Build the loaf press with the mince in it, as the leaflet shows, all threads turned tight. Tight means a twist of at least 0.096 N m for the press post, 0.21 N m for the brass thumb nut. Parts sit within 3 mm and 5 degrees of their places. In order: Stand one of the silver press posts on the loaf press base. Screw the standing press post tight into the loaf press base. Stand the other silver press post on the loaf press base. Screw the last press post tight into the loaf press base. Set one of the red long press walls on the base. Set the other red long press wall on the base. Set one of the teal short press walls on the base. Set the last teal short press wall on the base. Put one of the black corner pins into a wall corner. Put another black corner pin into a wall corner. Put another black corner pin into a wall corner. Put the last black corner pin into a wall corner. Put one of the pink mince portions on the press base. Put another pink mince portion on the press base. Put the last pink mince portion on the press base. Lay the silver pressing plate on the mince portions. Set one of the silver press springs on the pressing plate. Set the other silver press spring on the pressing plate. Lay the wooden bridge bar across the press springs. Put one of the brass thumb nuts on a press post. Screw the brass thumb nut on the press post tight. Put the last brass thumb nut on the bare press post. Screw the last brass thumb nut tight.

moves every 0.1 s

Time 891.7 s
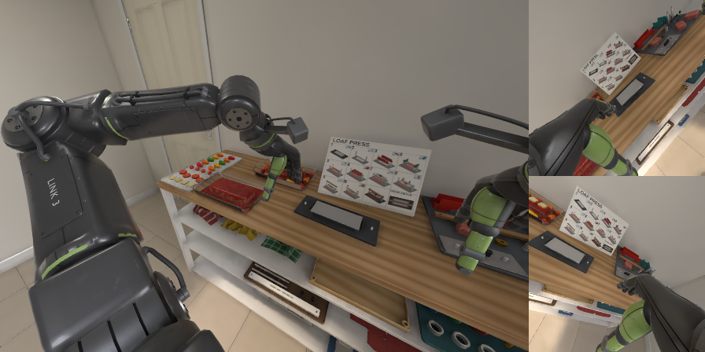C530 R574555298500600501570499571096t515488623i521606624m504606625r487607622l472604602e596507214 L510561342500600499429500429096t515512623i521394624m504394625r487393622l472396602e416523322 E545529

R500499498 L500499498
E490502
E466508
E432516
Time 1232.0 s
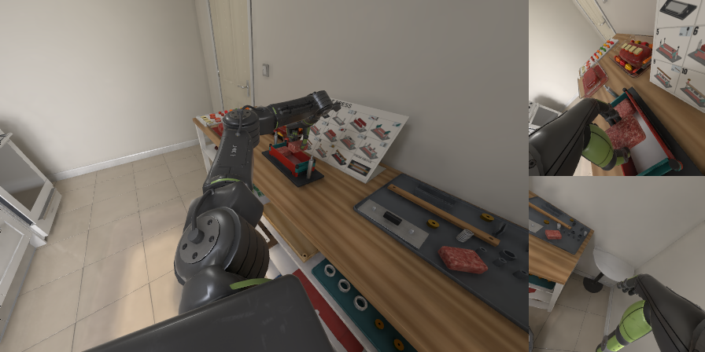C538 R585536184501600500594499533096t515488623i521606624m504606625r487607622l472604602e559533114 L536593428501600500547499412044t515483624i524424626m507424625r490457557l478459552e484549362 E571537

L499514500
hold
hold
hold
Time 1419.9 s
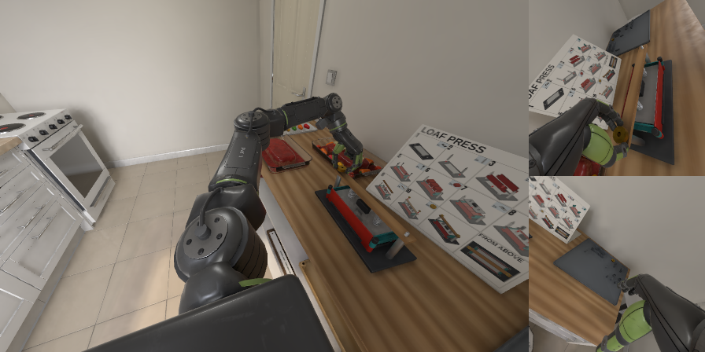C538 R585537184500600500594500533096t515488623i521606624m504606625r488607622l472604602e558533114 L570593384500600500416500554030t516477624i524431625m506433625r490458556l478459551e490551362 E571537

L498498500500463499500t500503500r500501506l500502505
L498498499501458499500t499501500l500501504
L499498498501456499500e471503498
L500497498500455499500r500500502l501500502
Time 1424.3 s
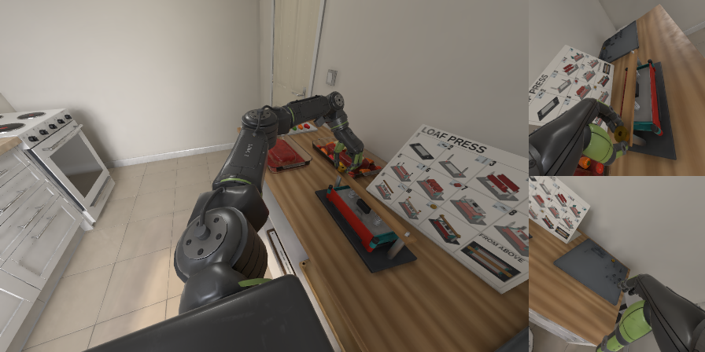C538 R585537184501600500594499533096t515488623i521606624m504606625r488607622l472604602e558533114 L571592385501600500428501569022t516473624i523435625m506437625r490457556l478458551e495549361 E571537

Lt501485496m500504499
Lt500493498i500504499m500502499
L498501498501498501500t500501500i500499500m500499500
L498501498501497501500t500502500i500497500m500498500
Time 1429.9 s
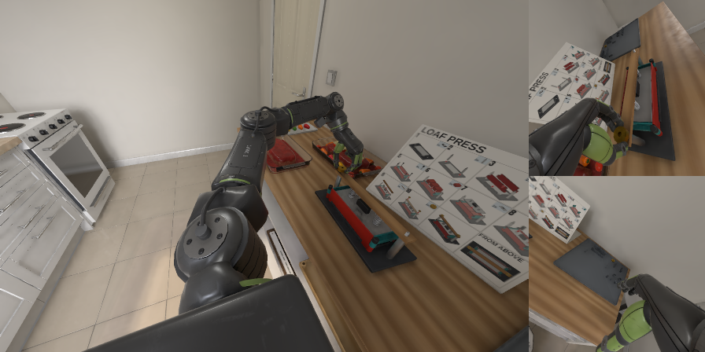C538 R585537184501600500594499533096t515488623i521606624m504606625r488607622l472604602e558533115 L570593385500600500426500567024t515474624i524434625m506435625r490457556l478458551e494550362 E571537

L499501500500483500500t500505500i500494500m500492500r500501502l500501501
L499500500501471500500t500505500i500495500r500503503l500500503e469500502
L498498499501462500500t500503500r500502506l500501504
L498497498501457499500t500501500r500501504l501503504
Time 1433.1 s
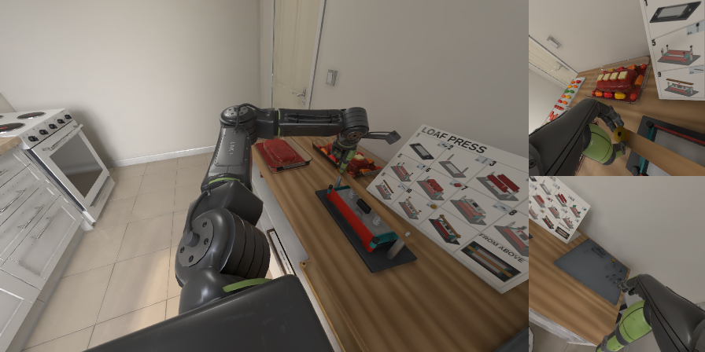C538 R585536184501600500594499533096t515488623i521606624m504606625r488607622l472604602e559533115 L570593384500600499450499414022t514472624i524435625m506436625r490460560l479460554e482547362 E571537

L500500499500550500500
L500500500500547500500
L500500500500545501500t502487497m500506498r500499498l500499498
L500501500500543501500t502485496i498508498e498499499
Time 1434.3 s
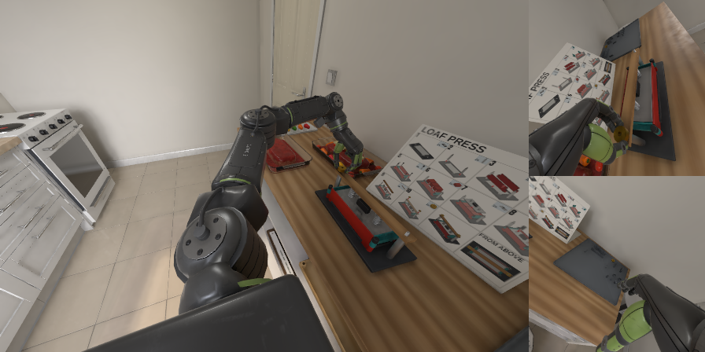C538 R585536184501600500594499533096t515488623i521606624m504606625r488607622l472604602e558533115 L570592385501600500427501568021t516472624i524435625m506437625r490457556l478458551e494549362 E571537

hold
hold
L499501499501499501500t499489497i499506499m500504499
L499501499501498501500t500497500i500501500m500501500
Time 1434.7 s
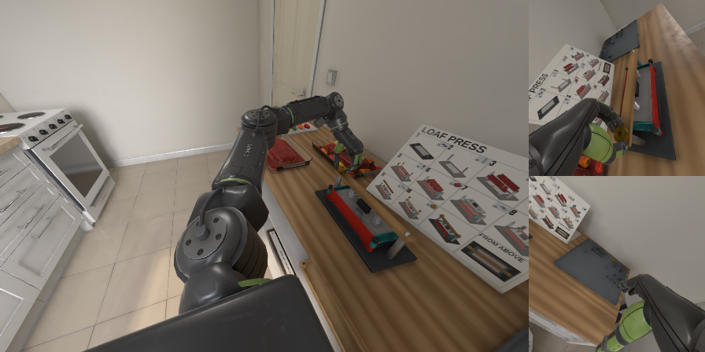C538 R585536184501600500594499533096t515488623i521606624m504606625r488607622l472604602e559533115 L571592385501600500427501568022t516472624i524434626m506436625r490457556l478458551e495549362 E571537

L499501499500496501500t500501500i500498500m500498500
L499501499500494501500t500503500i500496500m500496500
L499501500501484501500t500506500i500493500m500493500r500500501l500500501
L499500500501473500500m500493500r500502504l500502504
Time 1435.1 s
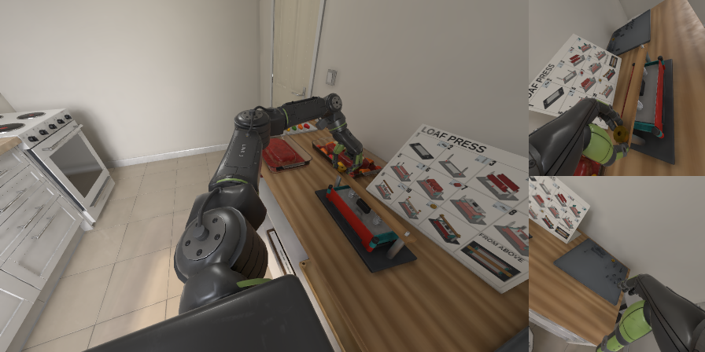C538 R585536184500600500594500533096t515488623i521606624m504606625r488607622l472604602e558533114 L570593385500600500419500558030t516476625i524430626m506432625r490457556l478458551e490549362 E571537

L498499499500464500500t500503500i500497500r500501503l500501503
L498498498500457500500r500502506l501502505
L499498498501455499500r500501505l500500503
L500498498501456499500r500500504l500500503
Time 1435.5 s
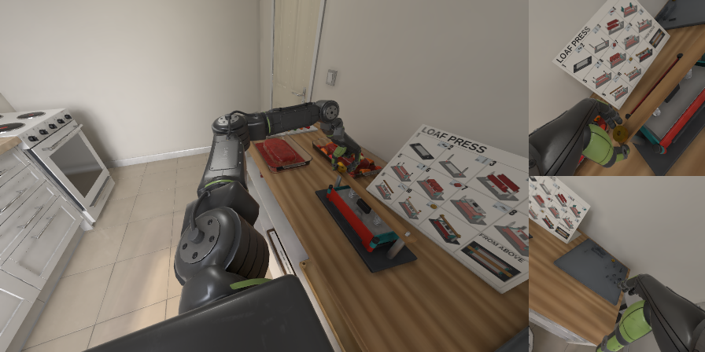C538 R585536184501600500594499533096t515488623i521606624m504606625r488607622l472604602e559533115 L570593385499600500400499495036t515479625i524427626m506428625r490460563l478460556e477552362 E571537

L500498499500456499500r500500502l500500502
L500498499500456499500r500500502e496497499
L500498499500456499500l501500501
L500498499500454499500r500500502l501500501
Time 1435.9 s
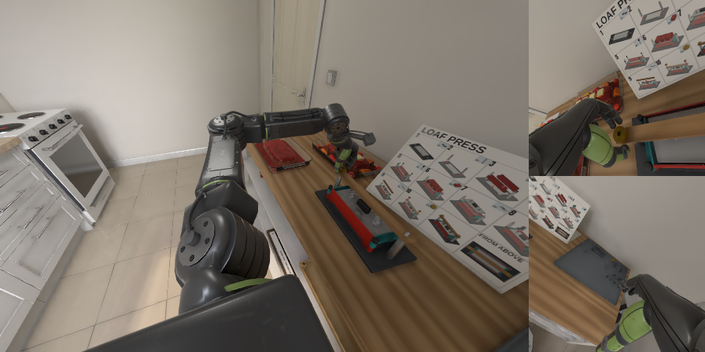C538 R585537184501600500594499533096t515488623i521606624m504606625r488607622l472604602e559533115 L570593384500600499424500435037t515479625i524427626m506427625r490459565l478460558e474552362 E571537

L500499499500451500500
L501498499501449500500e535482500
L501498499501448500500t500494500i500506500m501504501l500501501
L500499499500454500500e540481495
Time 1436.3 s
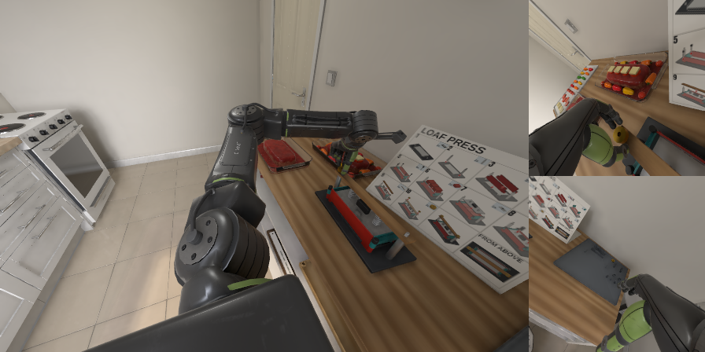C538 R585537184501600500594499533096t515488623i521606624m504606625r488607622l472604602e558533114 L570594384501600500479500402035t516478625i524428626m506428625r490459566l479460559e487546362 E571537

L499500500500464500500t499494500i500506500m500505500
L499498500500479501500t499495500i500506500m500506500
L499499499500495501500t500499500i500506500m500506500
L499499500500512500500t501498499i500502499m500501499
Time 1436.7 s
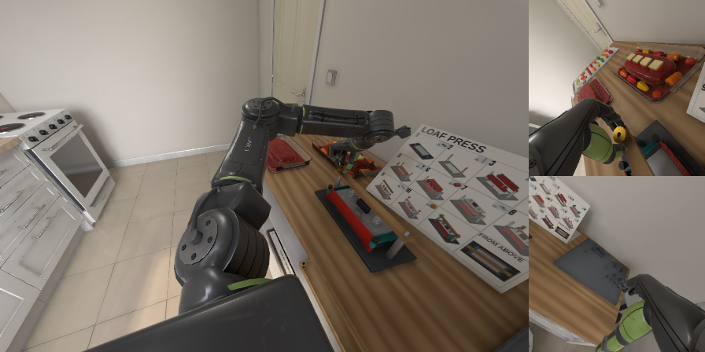C538 R585537184500600500594500533096t515488623i521606624m504606625r488607622l472604602e558533115 L570593384500600500510500400025t514474625i524435626m506434626r490460566l478461560e495542360 E571537

L499499499500526500500t501491498i499504499m500503498r500500499l501500499
L499499499499539500500t501483495i499507497m500505497r500500497l501500497
L499499500499548500500t501480494i498509497m500508497
L499499500500552500500t501482495r500500497l501500497
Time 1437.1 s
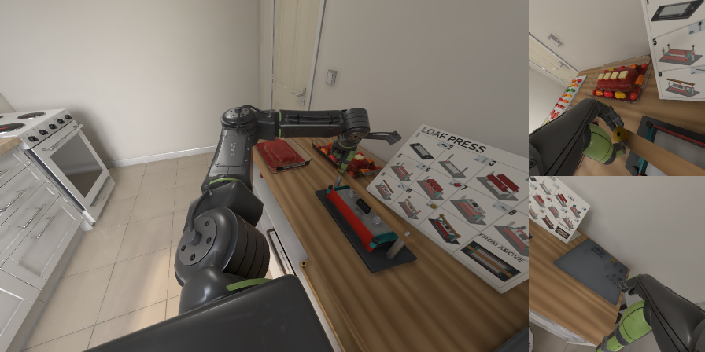C538 R585537184500600500594499533096t515488623i521606624m504606625r488607622l472604602e558533115 L570593384500600499451499413022t516472624i524435625m506434625r490460564l479461557e483548362 E571537

L499499500500552500500i498509497r500500497l501499497
L500500500500548500500t500483495
L500500501500545500500r500500497l500500498e488503498
L500500501499543500500r500500497l500500498
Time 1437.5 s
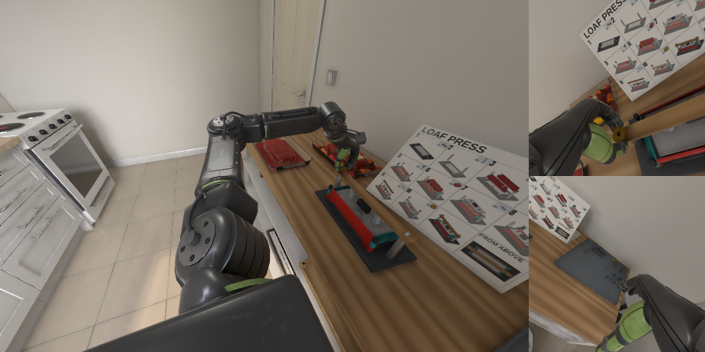C538 R585536184501600500594499533096t515488623i521606624m504606625r488607622l472604602e559533115 L570593384499600500409499458022t516472624i523435625m506435625r490460561l479460554e474553362 E571537

L500500501499543500500
L500500501500544500500t499482495r500499497l500499498
L500500501500545501500
L500501500500546501500
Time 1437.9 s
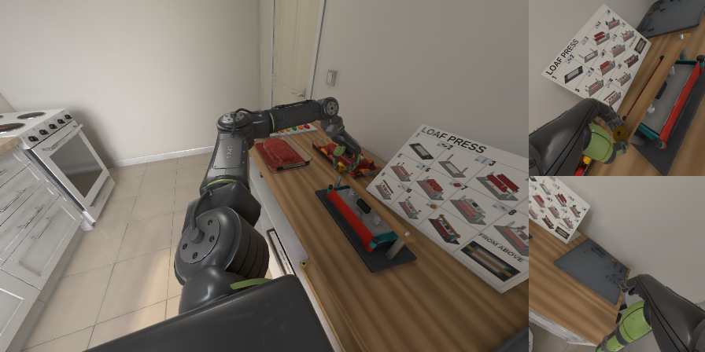C538 R585536184501600500594499533096t515488623i521606624m504606625r488607622l472604602e559533115 L570593385500600500402499522022t516472624i524434625m506435625r490459557l479460552e480551362 E571537

L500501500499542501500
L500501500499536501500t498483495i499510498r499499499l500499499
L500500500499524501500
L500500499499511500500
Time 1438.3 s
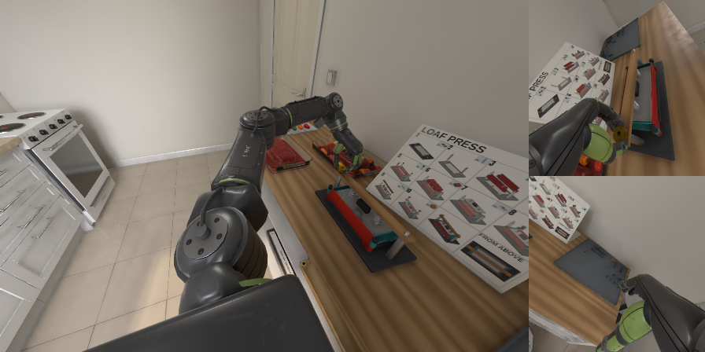C538 R585537184501600500594499533096t515488623i521606624m504606625r488607622l472604602e558533115 L570593385500600500427500568022t516472624i524435626m507435625r490458556l478459551e493550362 E571537

Lr500498499
L500501499500500501500
hold
Lt498484496i499508498m499506498
Lt499493498i499504499m500503499
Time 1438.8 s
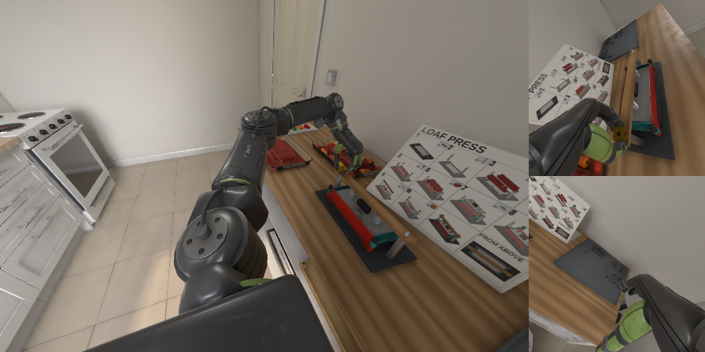C538 R585536184501600500594499533096t515488623i521606624m504606625r488607622l472604602e559533115 L570593385500600500427500569022t515472625i524435626m506435625r490457556l478459551e495550362 E571537

L501500499500498501500t500501500i500499500m500499500
L501500499500497501500t500502500i500497500m501497500
L501500499500496500500t500504500i500495500m500495500
L500500499500487500500t500506500i500492500m500493500r500502503l500501501
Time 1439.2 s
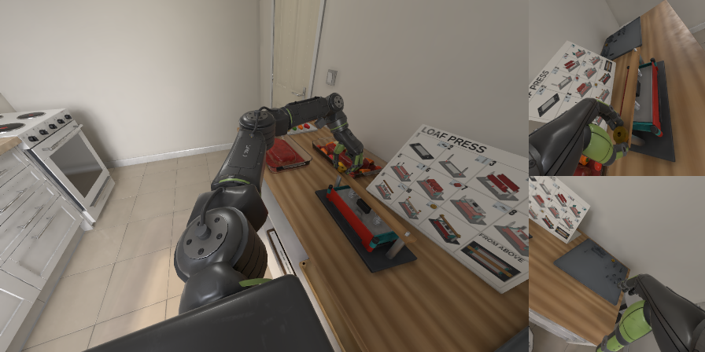C538 R585536184501600500594499533096t515488623i521606624m504606625r488607622l472604602e558533115 L571593384500600500425500566028t515475625i524432626m507432625r490457556l478459551e493550362 E571537

L500499499500475500500i500495499m500496500r500501503l500502505
L499499499501465500500i500498500r500502506l500501504
L498498500501458499500t500500499i499500500r500501504l501502504
L499498500500455499500l501501504
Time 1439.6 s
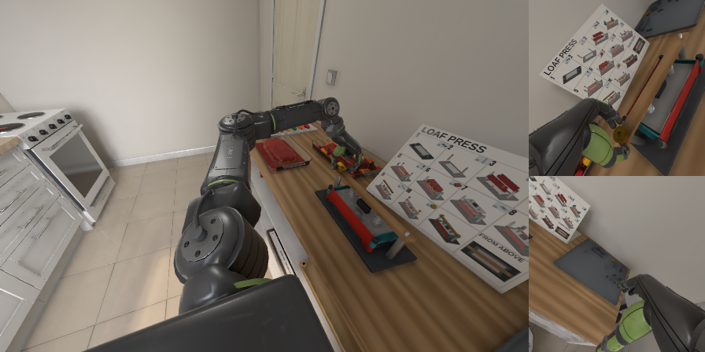C538 R585536184500600500594499533096t515488623i521606624m504606625r488607622l472604602e559533115 L570593385499600500401499515037t515479624i524427625m507428625r490459562l478461556e480552362 E571537

L500498499500455499500t500499500r500500502l501500504
L500498499500456499500r500500502
L500498499500456499500r500500502l500500502
L500498499501456499500r500500502e504495500
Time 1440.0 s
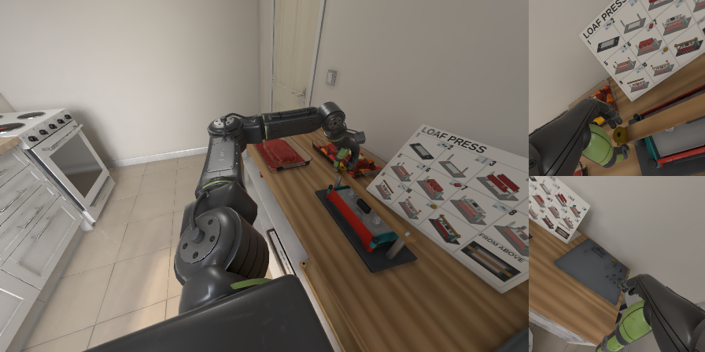C538 R585536184501600500594499533096t515488623i521606624m504606625r488607622l472604602e559533115 L570593385500600499413499452036t515479625i523427625m507428625r490459564l479461559e474554362 E571537

L500498500501454500500r500500502
L500498500500451500500
L499499500500448500500r500501501e532483500
L500499500501446500500
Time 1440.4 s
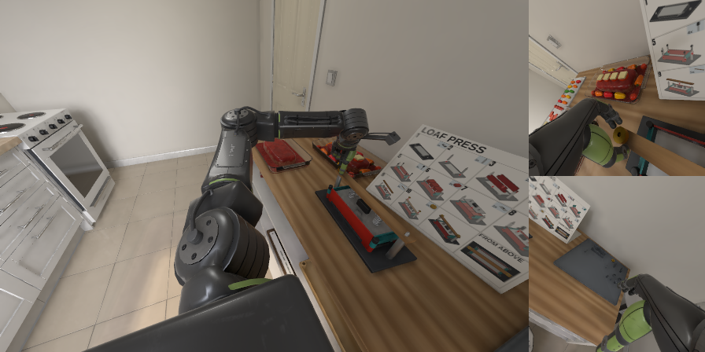C538 R585537184501600500594499533096t515488623i521606624m504606625r488607622l472604602e559533115 L570593385500600499468500405036t516479625i523427625m507428625r490460566l478461560e482549362 E571537

L499498500501445500500
L499500499500444500500e549485492
L499499499500444500500
L498499499500444500500
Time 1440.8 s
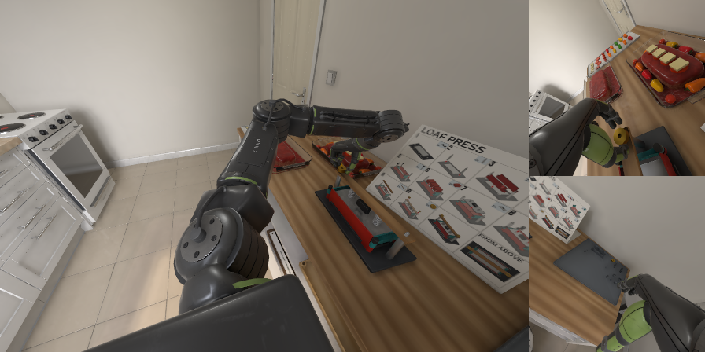C538 R585537184501600500594499533096t515488623i521606624m504606625r488607622l472604602e558533115 L569593385501600500547500412036t516479625i523427625m507428625r490460566l478461560e502543359 E571537

L498500498500448500500e545499486
L499500498500456500500e538496485
L499498498500469500500
L498498499500484500500
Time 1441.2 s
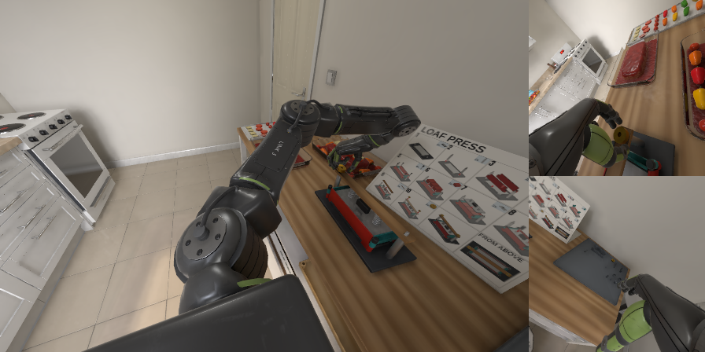C538 R585537184500600500594500533096t515488623i521606624m504606625r488607622l472604602e558533115 L569593384500600500587500451036t516479625i523427625m507428625r490460566l478461560e517542354 E571537

Le504499498
hold
hold
L500498499500502500500t499495500i500505500m500504500
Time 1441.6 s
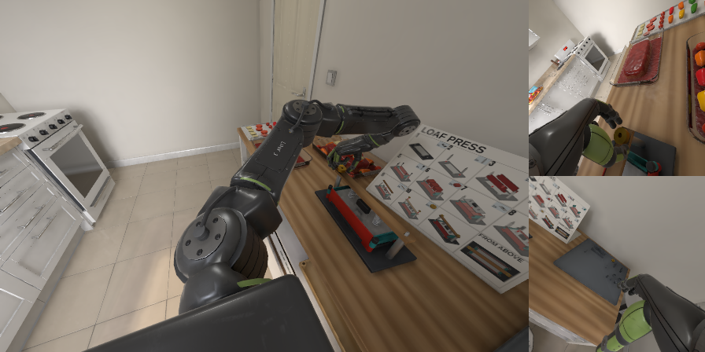C538 R585537184501600500594499533096t515488623i521606624m504606625r488607622l472604602e558533115 L569593384500600500588500453036t515479625i523428625m507428625r490460566l478461560e518542353 E571537

L500497500
Lt500495500i500505500m500504500
Lt500500499i500505500m500504500
Lt501500500i500505500m500504501
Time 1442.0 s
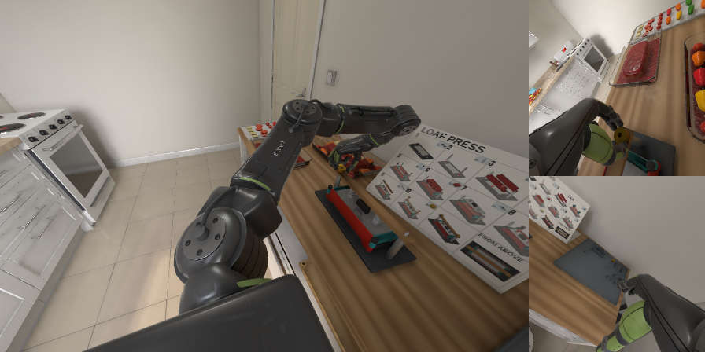C538 R585537184500600500594500533096t515488623i521606624m504606625r488607622l472604602e558533115 L569593384500600500587500451027t515476624i523434626m507433625r490460566l478461560e518541353 E571537

Li500505500m500504500
L499499500500501500500i500501500m500505500
Lt500499500m500506500
Lt501486497i499507498m499505498r500500499l501500499
Lt502473492i498513496m499510495r500500497l501500497
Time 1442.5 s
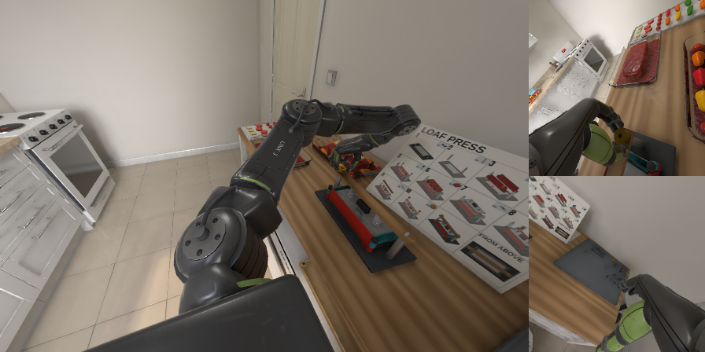C538 R585537184501600500594499533096t515488623i521606624m504606625r488607622l472604602e558533115 L569593385500600500587500451024t515476625i523437626m507437626r490460566l479461560e518541354 E571537

L500499499500501500500t503472491i498513496m499511494
L499499499500505500500i498514496m499512495r500500497l501500497
L499499500500511500500t502474492r500500497l501499497
L499499500500517500500i498515495m500513494
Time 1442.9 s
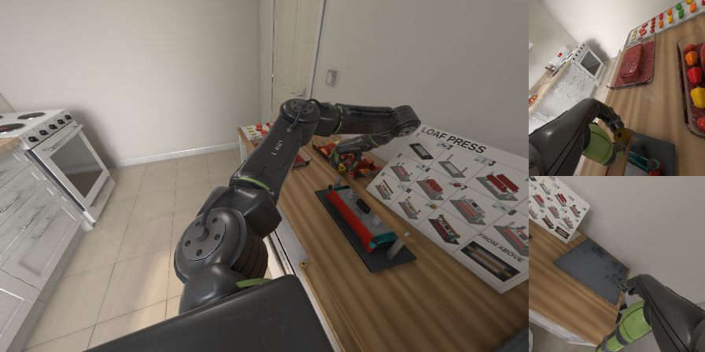C538 R585537184500600500594500533096t515488623i521606624m504606625r488607622l472604602e558533115 L569593384500600500584500446022t516474624i523437626m505437625r490460562l479461556e516541354 E571537

L499499500500520500500t501473491r500500497l500500498
L500499500500522500500r500499497l500500498e483495505
L500499500500523500500t502472490l500500498
L500499500500523500500t503471490i498515495m499514494r500499498l500499498
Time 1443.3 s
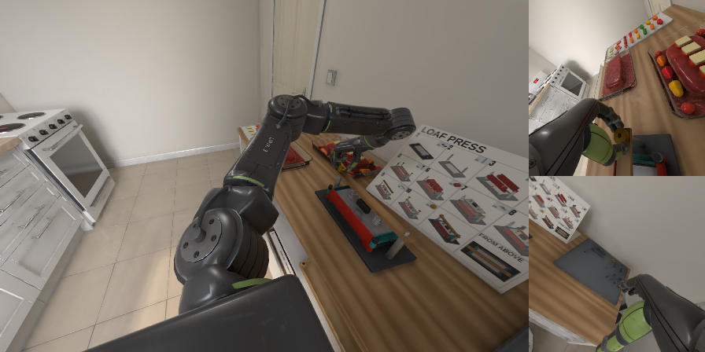C538 R585537184500600500594499533096t515488623i521606624m504606625r488607622l472604602e558533115 L570593385500600500561500421022t515474624i523438626m506437625r490460558l479460553e509540357 E571537

L500499500500523500500i498515494
L500499500499523500500t503470489i498516494r499499498l500499499
L500499500499523500500t503469488m500515493l500499499
L501499500500523500500r500499499
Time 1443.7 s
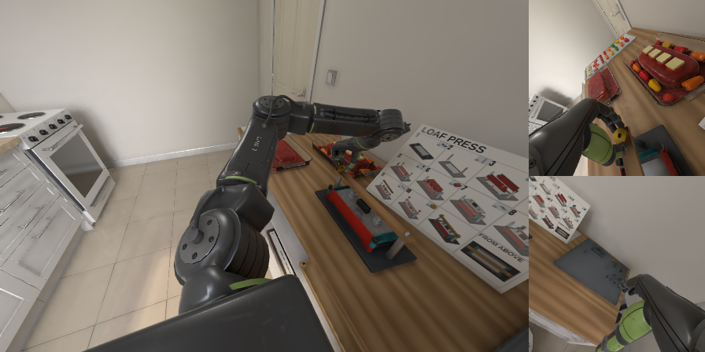C538 R585537184500600500594499533096t515488623i521606624m504606625r488607622l472604602e558533115 L570593385500600499530500405021t514474624i524438625m506437625r490459557l478459552e501541359 E571537

L501499500500523500500t504469488r500498499l500499499
L501499500500523500500t506467488i497516494m499516493e479504504
L501499499500523499500t506465486i497517493m499517492
L501499499500523499500t506468488i497515494m499515493
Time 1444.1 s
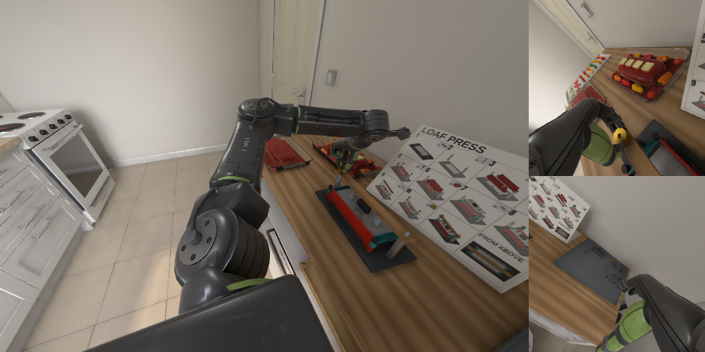C538 R585537184501600500594499533096t515488623i521606624m504606625r488607622l472604602e559533115 L570593385500600500496500400021t513474624i525439625m506437625r490457556l478458551e492543361 E571537

L501499500500523500500t506466487i496516494m499516493
L501499500500523500500t507465486i496517494m499517492
L501499499500523500500
L501499499500524500500t506464485i497518493
